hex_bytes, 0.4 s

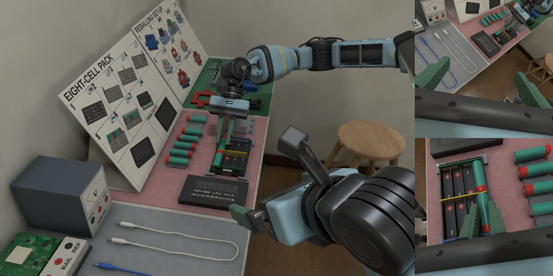R 34 605 837, -20 74 -65, -97 -7 22, 17. L 87 362 365, -30 59 75, 90 -9 43, 110. Base. Camera 634, -1 58 81, 100 2 0

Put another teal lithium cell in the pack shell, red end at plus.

8008008047EB8047EEB5C800800800800800800000800800800
